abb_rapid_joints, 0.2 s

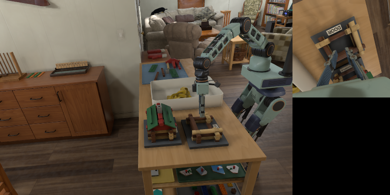R joints -30 51 5 67 5 57 40, 555 390 135, 0 17 -99, 17 97 17, 33. Torso joints 389. Base. Camera 847 1285 764, 1 -87 -49, -100 3 -9
MoveAbsJ [-30.1,51.0,5.5,66.9,4.7,56.9,40.5], vmax, fine, tool0;
g_MoveTo 32.9;
Set_torso [388.6];
Set_base [0.0,0.0,0.0];

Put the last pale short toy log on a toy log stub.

MoveAbsJ [-27.0,47.0,3.2,73.5,4.9,56.5,42.1], vmax, fine, tool0;
Set_base [-0.2,0.1,0.0];
